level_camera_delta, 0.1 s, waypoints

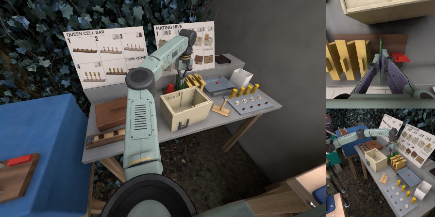R 116 425 639, 0 100 0, -96 0 -28, 3. Base. Camera 548, 0 73 69, 100 0 0

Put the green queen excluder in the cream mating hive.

R500470500500502500497
